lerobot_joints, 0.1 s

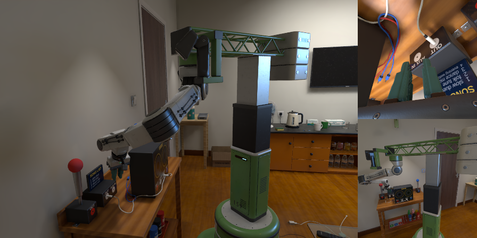R joints -40 78 115 111 -71 -50 7, 676 -186 906, 5 -37 -93, 99 12 0, 21. Torso joints 520. Base. Camera 940 788 1376, -54 -82 -20, -83 55 -3
{"j1.pos": -39.9, "j2.pos": 77.8, "j3.pos": 115.1, "j4.pos": 111.2, "j5.pos": -71.0, "j6.pos": -50.4, "j7.pos": 6.6, "grip.pos": 22, "t1.pos": 520.2, "forward.pos": 0.0, "left.pos": 0.0, "turn_left.pos": 0.0}

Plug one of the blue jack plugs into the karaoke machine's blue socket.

{"j1.pos": -30.5, "j2.pos": 76.3, "j3.pos": 113.8, "j4.pos": 104.9, "j5.pos": -74.8, "j6.pos": -50.3, "j7.pos": 13.4, "grip.pos": 22, "t1.pos": 519.8, "forward.pos": 0.0, "left.pos": 0.0, "turn_left.pos": 0.0}
